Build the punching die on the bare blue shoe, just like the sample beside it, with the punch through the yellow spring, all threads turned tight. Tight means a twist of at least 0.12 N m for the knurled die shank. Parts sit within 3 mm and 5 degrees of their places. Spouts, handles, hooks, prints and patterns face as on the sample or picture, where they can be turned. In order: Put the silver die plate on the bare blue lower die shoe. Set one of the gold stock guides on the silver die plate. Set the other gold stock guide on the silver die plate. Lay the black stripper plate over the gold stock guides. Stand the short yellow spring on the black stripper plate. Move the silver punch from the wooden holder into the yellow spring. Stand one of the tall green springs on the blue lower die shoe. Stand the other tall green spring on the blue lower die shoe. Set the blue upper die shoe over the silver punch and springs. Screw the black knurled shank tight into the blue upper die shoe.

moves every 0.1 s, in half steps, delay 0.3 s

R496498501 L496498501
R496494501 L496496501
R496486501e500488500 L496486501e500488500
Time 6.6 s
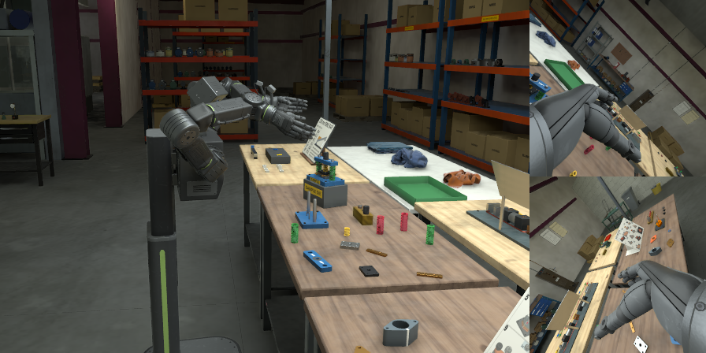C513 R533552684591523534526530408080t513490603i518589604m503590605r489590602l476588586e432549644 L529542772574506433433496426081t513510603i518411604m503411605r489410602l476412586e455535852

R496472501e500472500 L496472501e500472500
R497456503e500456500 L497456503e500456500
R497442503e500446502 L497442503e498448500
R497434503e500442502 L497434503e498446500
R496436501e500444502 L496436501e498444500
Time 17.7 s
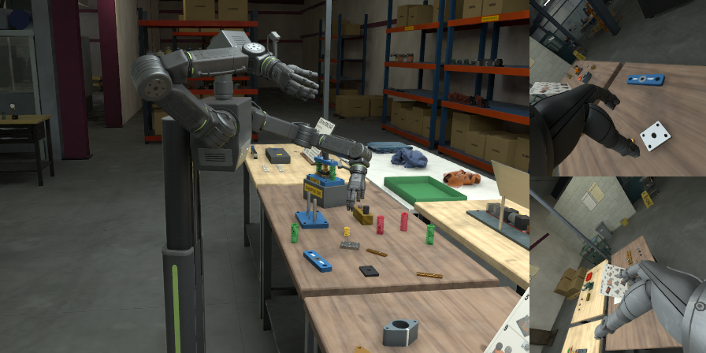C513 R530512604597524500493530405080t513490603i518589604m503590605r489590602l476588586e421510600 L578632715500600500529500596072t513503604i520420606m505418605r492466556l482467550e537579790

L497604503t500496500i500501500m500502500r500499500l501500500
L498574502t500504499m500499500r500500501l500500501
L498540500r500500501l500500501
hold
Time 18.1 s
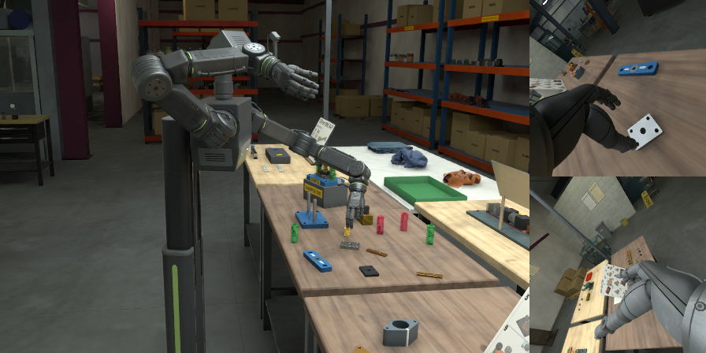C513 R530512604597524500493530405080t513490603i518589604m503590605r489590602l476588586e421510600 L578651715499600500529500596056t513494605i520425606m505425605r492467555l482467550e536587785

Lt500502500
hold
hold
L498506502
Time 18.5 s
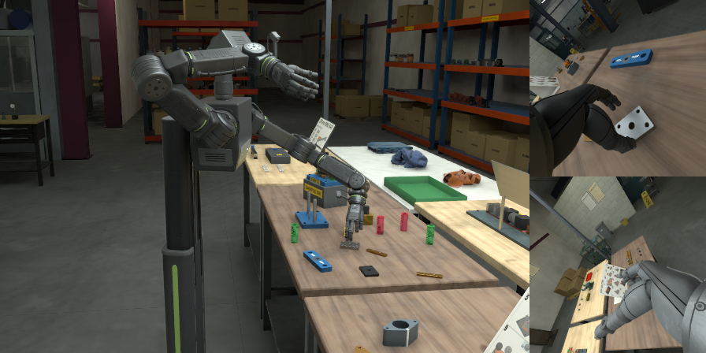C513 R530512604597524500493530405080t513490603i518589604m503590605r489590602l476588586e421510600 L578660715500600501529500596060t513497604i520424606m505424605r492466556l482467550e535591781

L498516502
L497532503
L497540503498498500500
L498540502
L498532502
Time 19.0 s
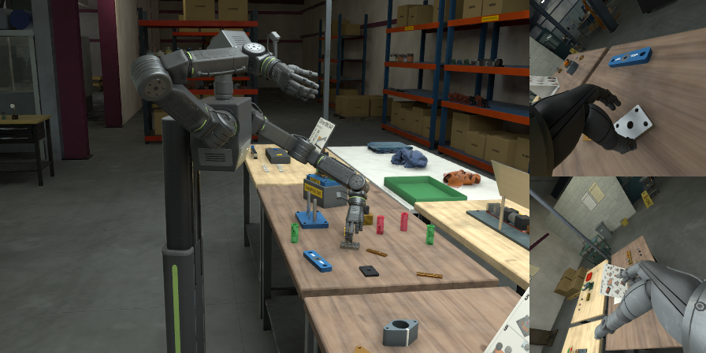C513 R530512604597524500493530405080t513490603i518589604m503590605r489590602l476588586e421510600 L578663715500600501529499596061t513498604i520424606m505424605r492466556l482467550e534592780

L498520502500500498500
hold
hold
hold
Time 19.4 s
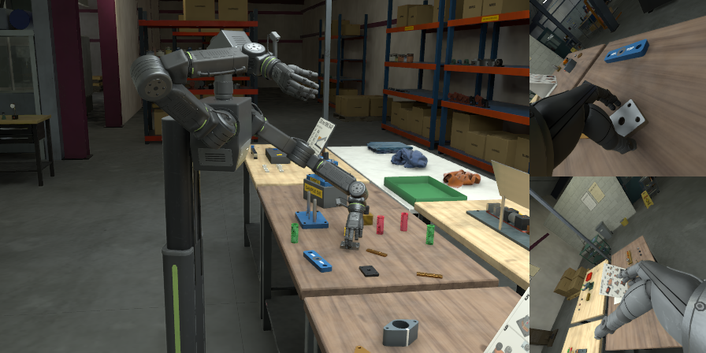C513 R530512604597524500493530405080t513490603i518589604m503590605r489590602l476588586e421510600 L578669715499600500528500596061t513498604i520424606m505424605r492466556l482467550e534595778

Lt500497500i500502500m500503500
Lt500494500i500504500m500505500
Lm500505500
Lt500495500i500504500m500505500
Lt500495500i500504500m500505500
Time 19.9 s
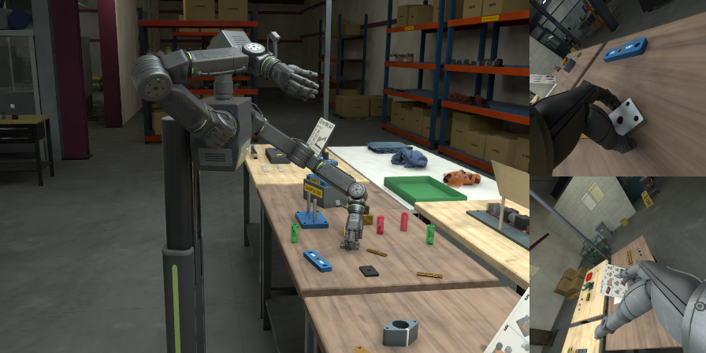C513 R530512604597524500493530405080t513490603i518589604m503590605r489590602l476588586e421510600 L578669715500600500528500596058t513496604i520425605m505425605r492466556l482467550e533595778

Lt500495500i500504500m500505500
Lt500495500i500505500m500505500
Lt500501500i500505500m500499500
Lt500495500i500502500m500503500
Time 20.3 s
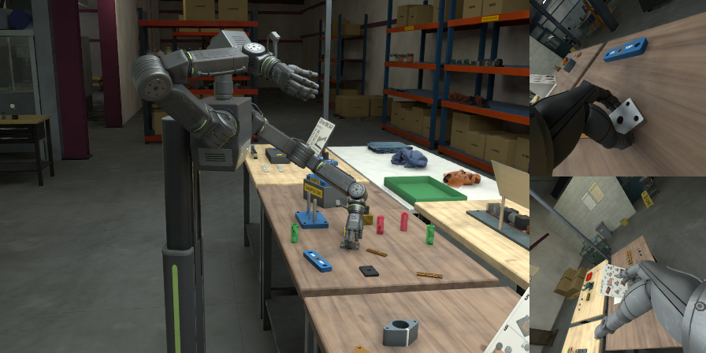C513 R530512604597524500493530405080t513490603i518589604m503590605r489590602l476588586e421510600 L578669715500600500528500596045t513490604i520431606m505432605r492466556l482467550e533595778

Lt501480497i500508499m500510498r500500498l500500498
Lt503466490i499515497m499516495l501500498
Lt503463487i499518496m499518494r500500497
Lt503462487i498520496m499520494l501499498
Lt503463487r500500498
Lr500500498l500500498
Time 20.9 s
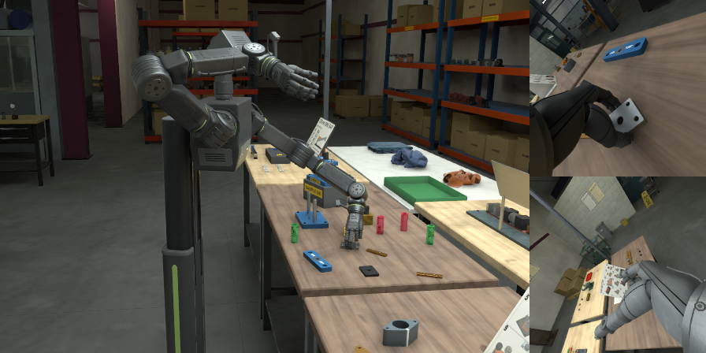C513 R530512604597524500493530405080t513490603i518589604m503590605r489590602l476588586e421510600 L578669715500600500528500596042t513488604i520433605m505433605r492466554l482467549e533595778

L499490504500498500500r500500498l500500498
L500480508500494500500
L504464520500486500500r500500498l500500498
L507454533500478500500
L511446549500468500500
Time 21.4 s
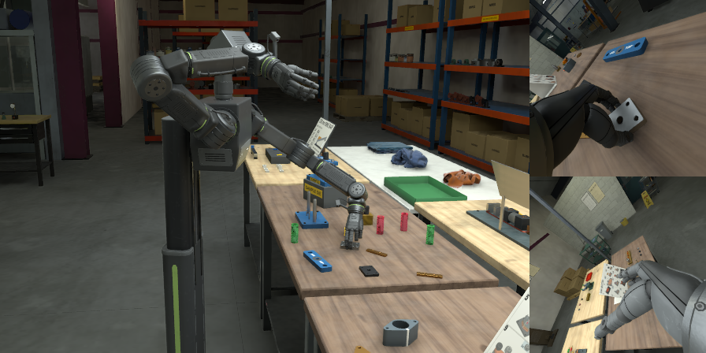C513 R530512604597524500493530405080t513490603i518589604m503590605r489590602l476588586e421510600 L578669715500600500528500596041t513487605i519433605m505433605r492467551l482467546e533595778

L514448560500458500500r500499498l500499499e484466575
L515450566498454500500e480464576
L515454568498452500500
L508460572500452500500
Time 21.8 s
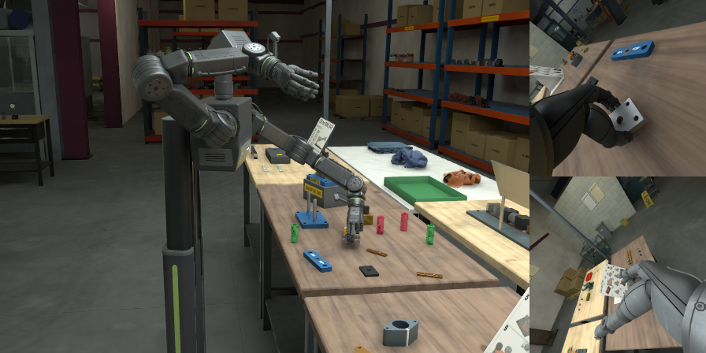C513 R530512604597524500493530405080t513490603i518589604m503590605r489590602l476588586e421510600 L579663720500600500517500598041t513487605i519433605m505433605r492467549l482467544e532592786

R498500500 L502468573500452500500
L490478576500452500500
L483486578500452500500r500499499l500499499
L477490581500452500500
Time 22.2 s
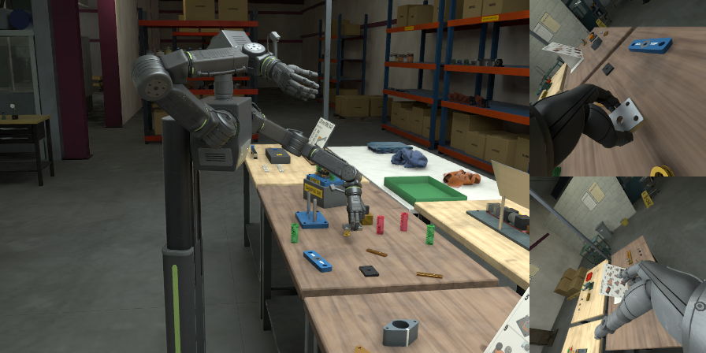C513 R530512604597524500493530405080t513490603i518589604m503590605r489590602l476588586e421510600 L582655731500600500490500599041t513487605i519433605m505433605r492466548l482466543e528586799

L475494581500452500500
L475494581500452500500
L473494580500454500500
L475492579500454500500
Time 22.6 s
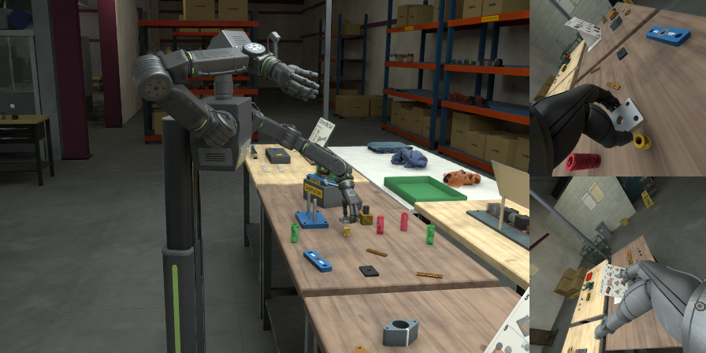C513 R530512604597524500493530405080t513490603i518589604m503590605r489590602l476588586e421510600 L580653744500600500462500593041t513487605i519433605m505433605r492465547l482465543e520581810

L475494579500452500500
L475494579500452500500
L475494579500452500500
L475494579500452500500
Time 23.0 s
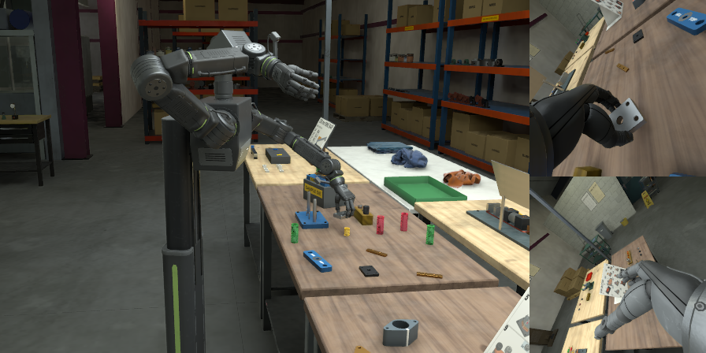C513 R530512604597524500493530405080t513490603i518589604m503590605r489590602l476588586e421510600 L576652758500600500438500579041t513487605i519433605m505433605r492465547l482465542e511576820

L475494579500452500500
L475494581500452500500
L473494580500452500500
L472494576500452500500
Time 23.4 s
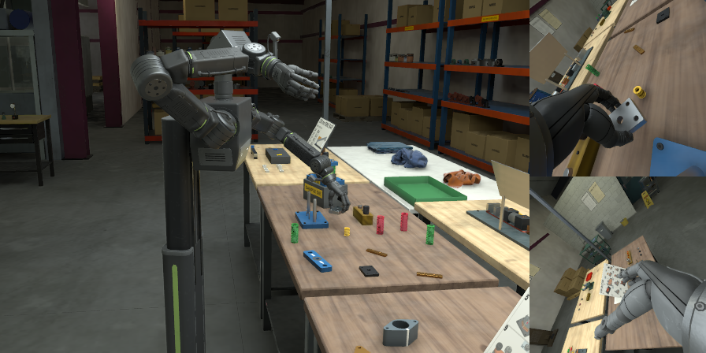C513 R530512604597524500493530405080t513490603i518589604m503590605r489590602l476588586e421510600 L572651771500600500419500559041t513487605i519433605m505433605r492465547l482465542e503571826

L464496569500452500500
L450502552500452500500
L434506533500452500500
L418512510500452500500
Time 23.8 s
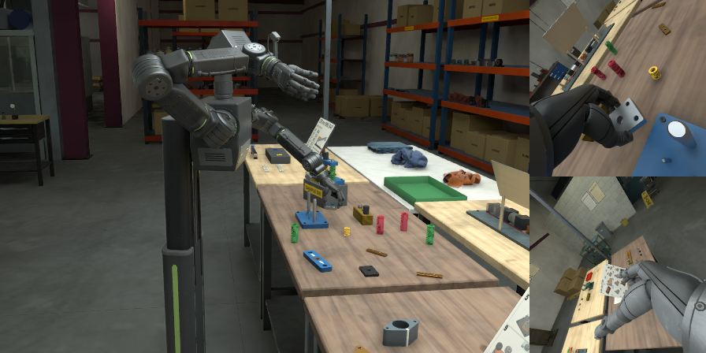C513 R530512604597524500493530405080t513490603i518589604m503590605r489590602l476588586e421510600 L568651785500600500406500534041t513487605i519433605m505433605r492465547l482465542e495566830

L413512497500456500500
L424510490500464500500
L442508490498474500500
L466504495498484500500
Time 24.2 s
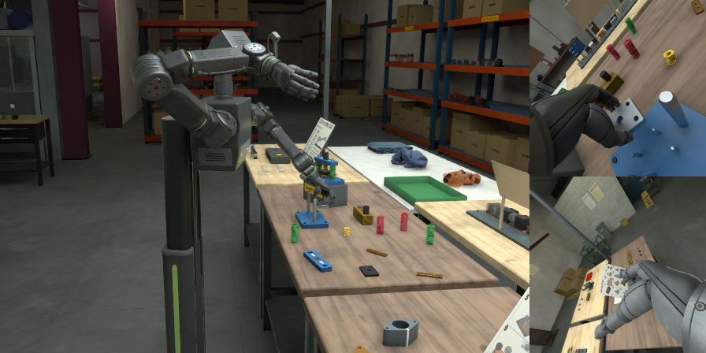C513 R530512604597524500493530405080t513490603i518589604m503590605r489590602l476588586e421510600 L559652792500600500400500507041t513487605i519433605m505433605r492465547l482465542e490561832

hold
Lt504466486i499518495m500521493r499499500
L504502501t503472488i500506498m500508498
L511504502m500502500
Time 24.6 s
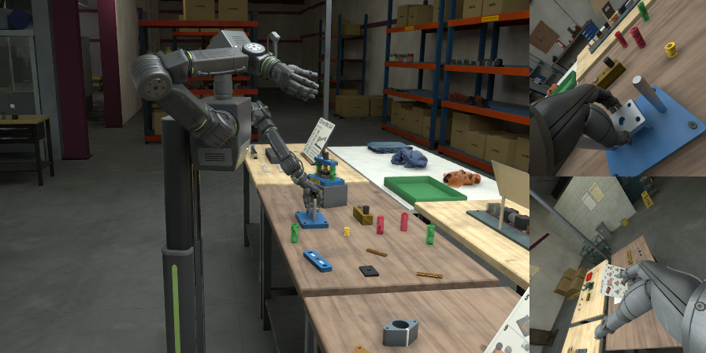C513 R530512604597523500493530405080t513490603i518589604m503590605r489590602l476588586e421510600 L548653791500600500401500489033t513482604i519438605m505435605r492465547l482465542e489560832

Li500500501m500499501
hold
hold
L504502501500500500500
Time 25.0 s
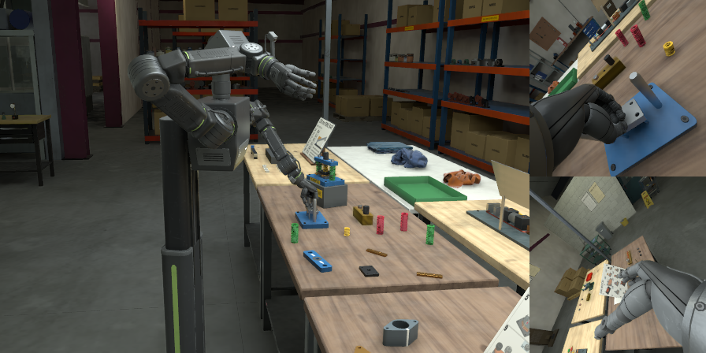C513 R528512604597523500493530405080t513490603i518589604m503590605r489590602l476588586e421510600 L545653791500600499401500488003t513471602i518455601m505455600r491464547l482465542e488559832

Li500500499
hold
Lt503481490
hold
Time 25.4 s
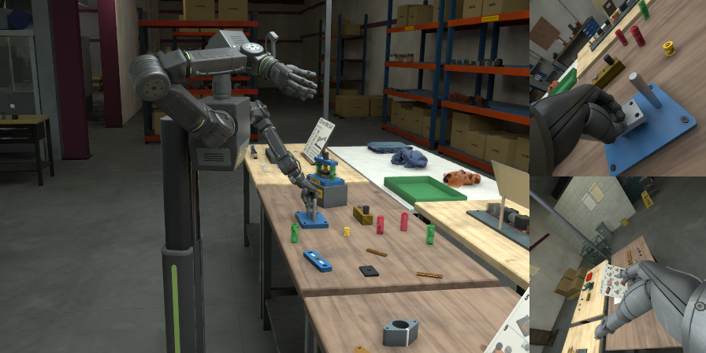C513 R529512604597523500493530405080t513490603i518589604m503590605r489590602l476588586e421510600 L545653791499600499401499487004t513470602i518454602m505454600r491464547l482465542e488559832

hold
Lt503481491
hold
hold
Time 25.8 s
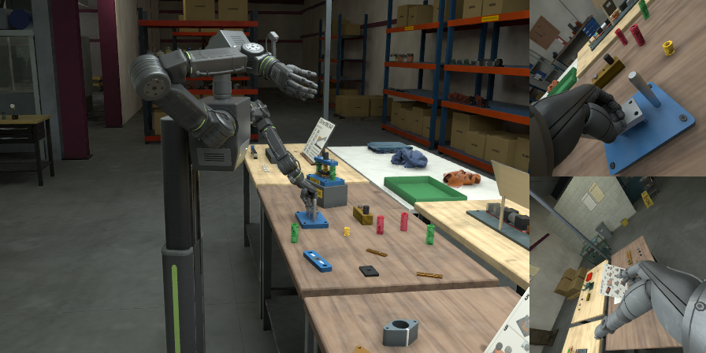C513 R529512604597523500493530405080t513490603i518589604m503590605r489590602l476588586e421510600 L545653791499600499401499487001t513468601i518454601m505454600r491464547l482465542e488559833

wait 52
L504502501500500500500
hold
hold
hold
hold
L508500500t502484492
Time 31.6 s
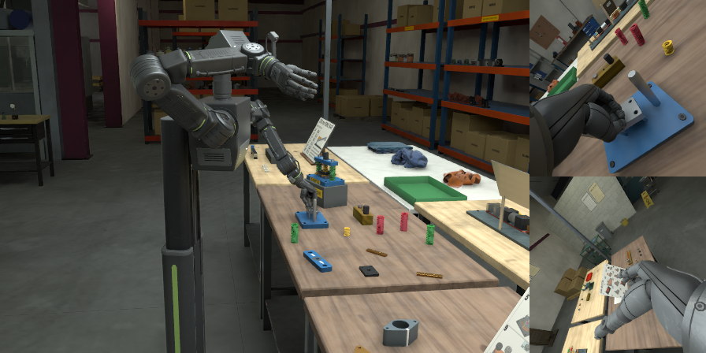C513 R529512604597523500493530405080t513490603i518589604m503590605r489590602l476588586e421510600 L544653791499600499401499487000t513466601i518454601m505454600r491464547l482465542e488559833

Lt501494498i501493503m500493503r500500501l500500501
Lt500515504i501480505m501480505r500501503l501502504
Lt500527504i502472504m501472505r501503506l501502506
Lt499530502i501477501m500478502r500502507l500501504
Lt499520500m500488500l500500502
Ll500500501
Lt500503500i500499500l500500501
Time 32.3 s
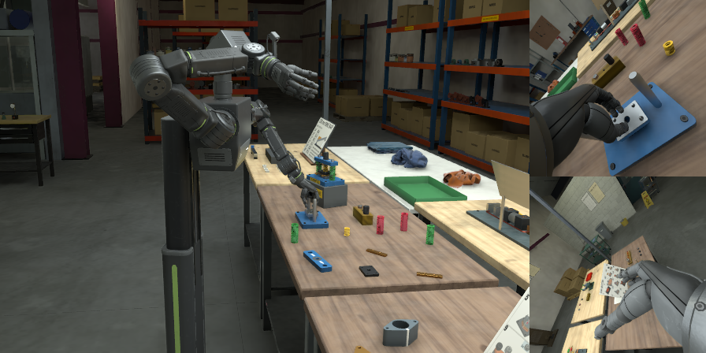C513 R530512604597523500493530405080t513490603i518589604m503590605r489590602l476588586e421510600 L545654791499600499401499487029t513478604i519436606m505436605r491466550l482466546e488559833

Ll500500501
hold
Ll501500501
hold
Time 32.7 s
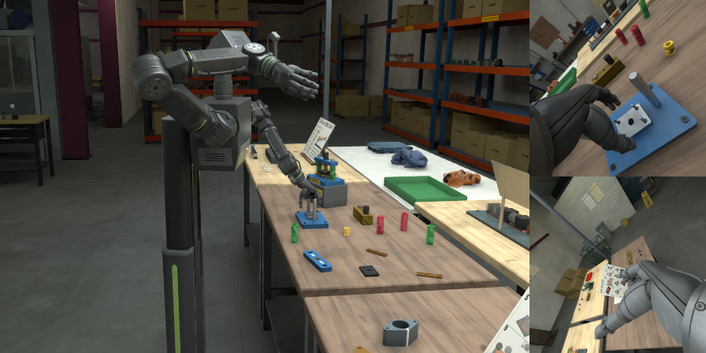C513 R530512604597523500493530405080t513490603i518589604m503590605r489590602l476588586e421510600 L545654791499600499401499487061t512497604i520424605m505424605r491467555l482467548e488559833

hold
L500498500l500501501
L504498501
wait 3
L500496498
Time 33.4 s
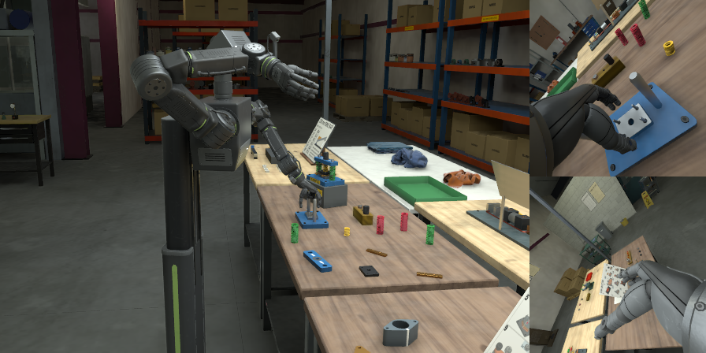C513 R530512604597523500493530405080t513490603i518589604m503590605r489590602l476588586e421510600 L546654791499600499401499487062t513498604i520424605m505424605r491466555l482467550e488559833

L498488498498496498500
L498476500498490498500
L498456500493480497500
L498436502491472498500
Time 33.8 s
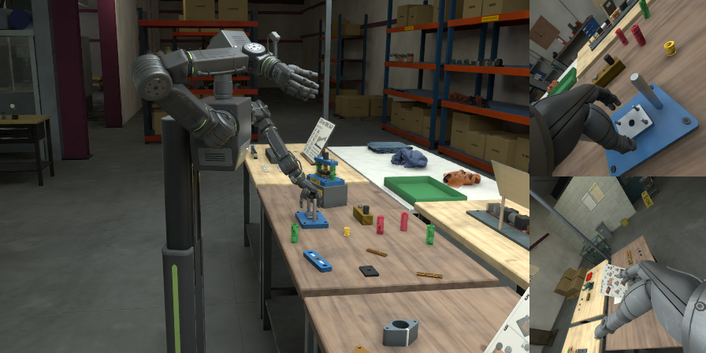C513 R530512604597524500493530405080t513490603i518589604m503590605r489590602l476588586e421510600 L546653791499600499401499487062t513498604i520424605m505424605r491466555l482468550e488559833

L498420502489464496500
L495416507487460497500
L490424519487460495500
L483440535488460494500
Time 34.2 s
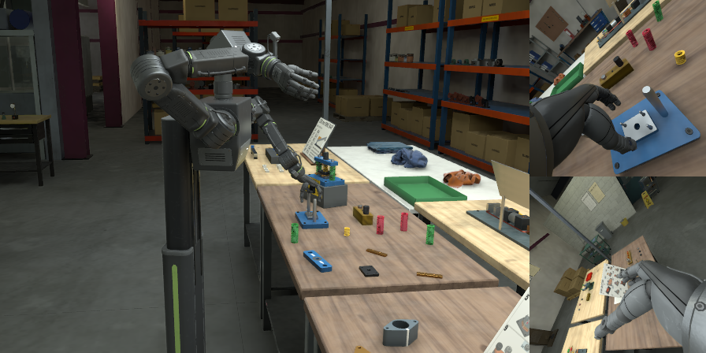C513 R530512604597523500493530405080t513490603i518589604m503590605r489590602l476588586e421510600 L546646791501600495403499476062t513498604i520424605m505424605r491466555l482468550e487555833

L476462557488460492500
L469480573488458492500
L465490584488458492500
L464494588490458492500
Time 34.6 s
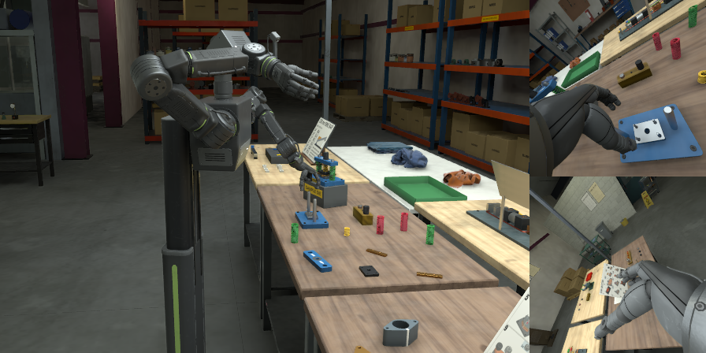C513 R530512604597523500493530405080t513490603i518589604m503590605r489590602l476588586e421510600 L545634794505599489411499454062t513498604i520424605m505424605r491466555l482468550e484544833

L462496588492460492500
L462496588492460490500
L464494584492460490500
L466492577494464491500
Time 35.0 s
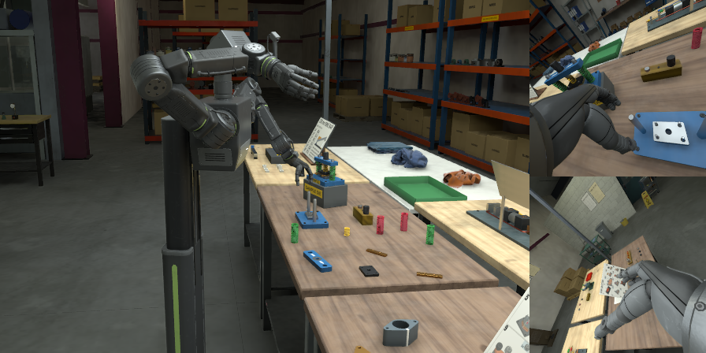C513 R530512604597523500493530405080t513490603i518589604m503590605r489590602l476588586e421510600 L540632808513598484425499433062t513498604i520424605m505424605r491466555l482468550e478534832

L473490561494470493500
L481490545497478495500
L489494525
hold
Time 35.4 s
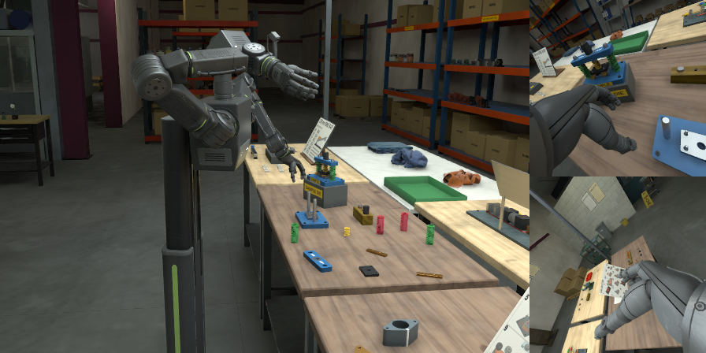C513 R530512604597523500493530405080t513490603i518589604m503590605r489590602l476588586e421510600 L534631822523596483442500419062t513498604i520424605m505424605r491466555l482468550e473529831

L498498502
hold
hold
hold
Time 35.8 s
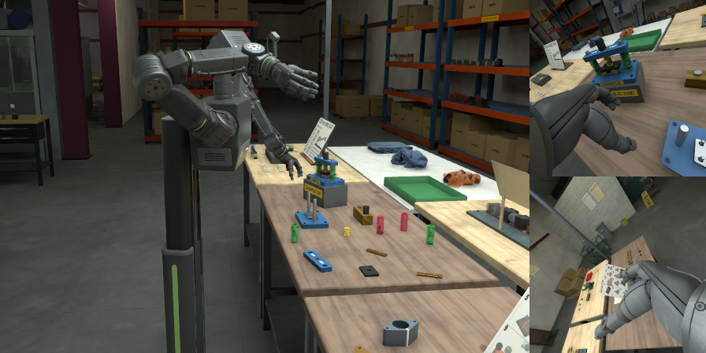C513 R530512604597523500493530405080t513490603i518589604m503590605r489590602l476588586e421510600 L533630827526595484448500415062t513498604i520424605m505424605r491466555l482468550e470527830

hold
L500500498
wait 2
L500500498 B501498498
B503490491
B506480481
B508468471
B511459462
B513449453
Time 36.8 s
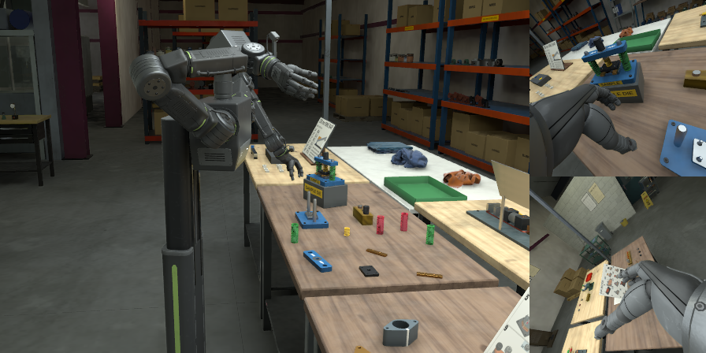C513 R529512603597523499492530405080t513490603i518589604m503590605r489590602l476588586e421510599 L534630825525595484447499415062t513498604i520424605m505424605r491466555l482468550e471527829

B514443446
B515437442
B516434439
B516433438
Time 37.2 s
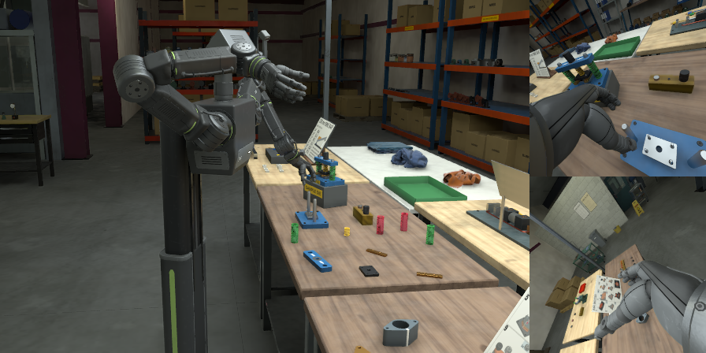C513 R519512578597523489482530406080t513490603i518589604m503590605r489590602l476588586e411510586 L547630798524595481439500421062t513498604i520424605m505424605r491466555l482468550e485527809

B515433438
B515436440
B515440444
B513446450
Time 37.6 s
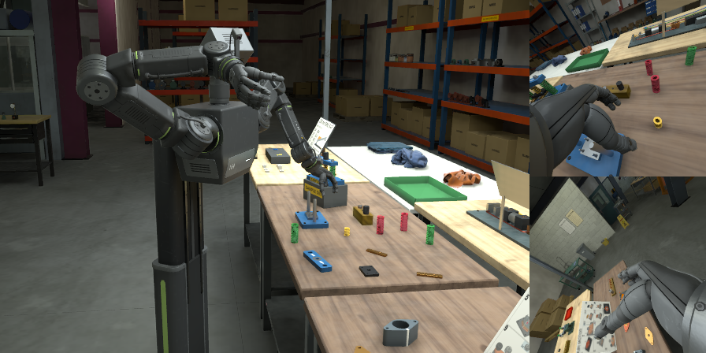C513 R498512540593524473466530411080t513490603i518589604m503590605r489590602l476588586e393510567 L564630752520595478426500433062t513498604i520424605m505424605r491466555l482468550e504527774

B511454457
B509463466
B508474475
B505485485
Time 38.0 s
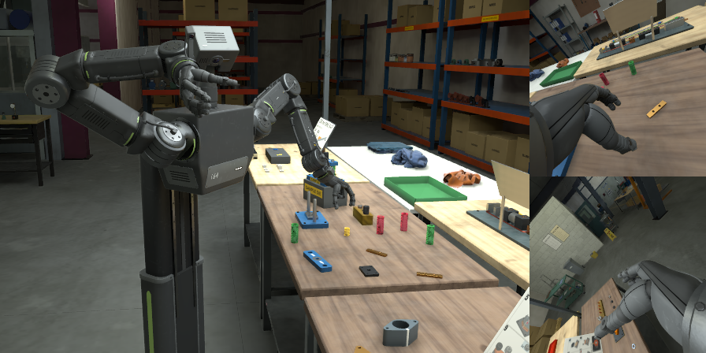C513 R471512507588524458452530417080t513490603i518589604m503590605r489590602l476588586e372510552 L571629707516595475416500446062t513498604i520424605m505424605r491466555l482468550e516527738

hold
hold
hold
hold
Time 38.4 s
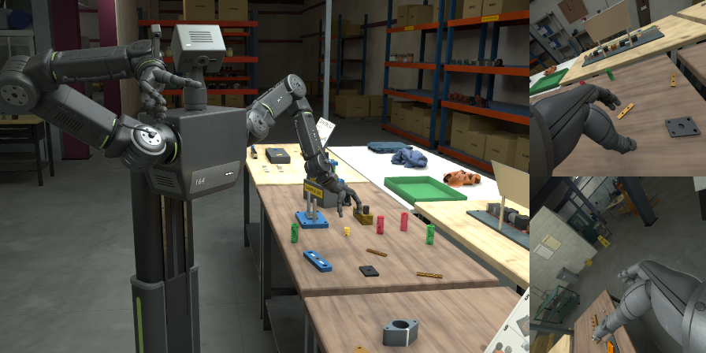C513 R456512494584523451446530421080t513490603i518589604m503590605r489590602l476588586e362509546 L571629685514595474412500452062t513498604i520424605m505424605r491466555l482468550e520527720

hold
hold
hold
hold
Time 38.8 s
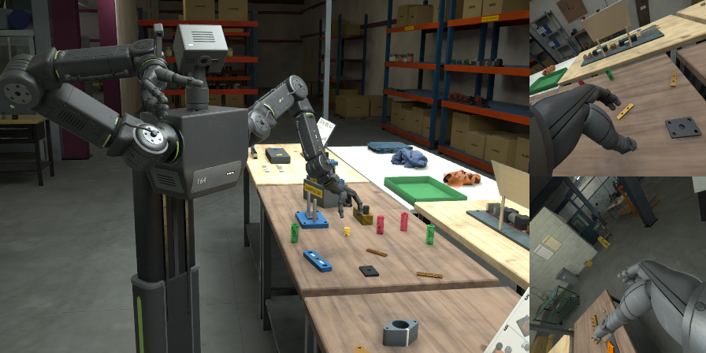C513 R458512496584523451446530421080t513490603i518589604m503590605r489590602l476588586e362510546 L572630686514595473412499452062t513498604i520424605m505424605r491466555l482468550e520527720

hold
hold
hold
hold
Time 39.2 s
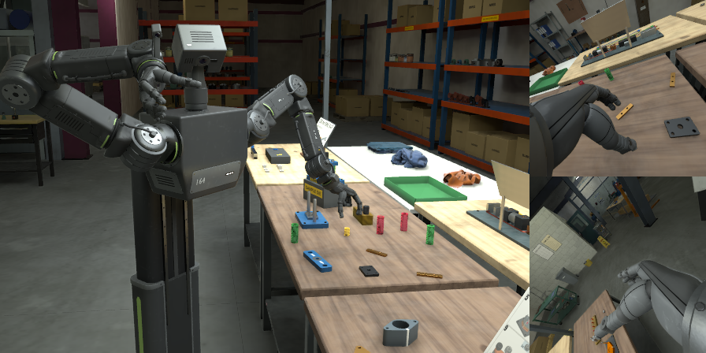C513 R457512495584524451446530421080t513490603i518589604m503590605r489590602l476588586e362510546 L572630685514595474412500452062t513498604i520424605m505424605r491466555l482468550e520527720

hold
Lt500501500i499499500m500502500
Lt500504500i498495500m499515495
Lt500509500i495490500m499534478
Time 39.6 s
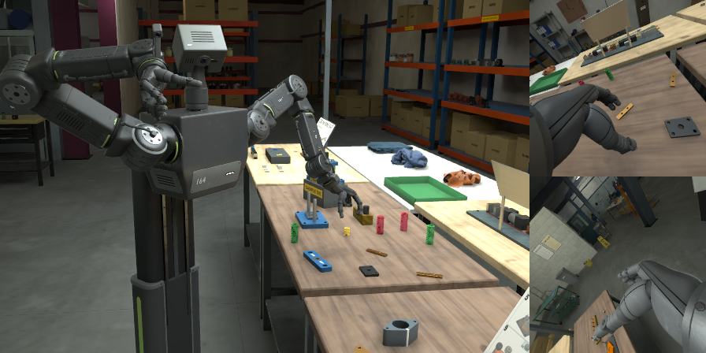C513 R457512495584523451446530421080t513490603i518589604m503590605r489590602l476588586e362510546 L572630685514595473412500452062t513498604i520424605m505424605r491466555l482468550e520527720

Lt500511499i494489499m500535464
Lm500522468
Lt500504499m500507482
Lm501502494
